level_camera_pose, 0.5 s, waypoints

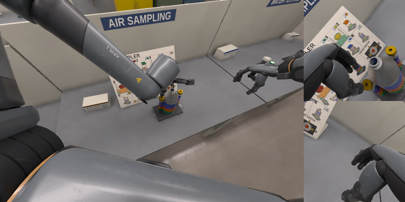R 434 347 340, 0 100 1, -18 -1 98, 65, tips 17 6 123, 27 88 125, 6 88 125, -13 41 67. L 48 372 332, 0 100 1, -1 1 -100, 36, tips 17 -21 123, 26 -73 125, 6 -73 125, -13 -40 67. Base. Camera 585, 0 81 58, 100 0 0
R609587335500600501482499598065t500500500i500500500m500500500r500500500 L512593333500600501499501400036t500500500i500500500m500500500r500500500 B500500500

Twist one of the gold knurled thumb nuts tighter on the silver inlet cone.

R609587335500600501482499598066r500500499 L525588337500600501524501403036t500501500i500501499r500500499
